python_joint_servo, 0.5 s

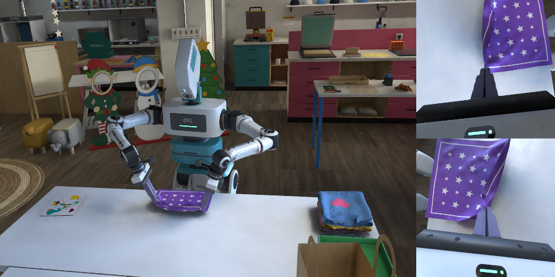R joints 97 18 -105 68 121 -73 -55, 526 -31 826, -14 32 -94, 98 17 -9, 3. L joints 88 48 -88 82 107 -80 -47, 524 210 831, -3 -35 -93, -98 -16 9, 2. Torso joints 257. Base. Camera 1940 757 1725, -88 -32 -35, -32 95 -4
right.servo_j([1.695, 0.319, -1.836, 1.186, 2.109, -1.275, -0.968])
right.gripper.move(0.003)
left.servo_j([1.534, 0.831, -1.541, 1.439, 1.863, -1.390, -0.814])
left.gripper.move(0.002)
torso.move(0.257)
base.move(0.000, 0.000, 0.000)

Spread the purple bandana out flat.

right.servo_j([1.661, 0.271, -1.837, 1.078, 2.117, -1.292, -1.019])
right.gripper.move(0.004)
left.servo_j([1.508, 0.781, -1.540, 1.333, 1.866, -1.393, -0.872])
left.gripper.move(0.000)
torso.move(0.255)
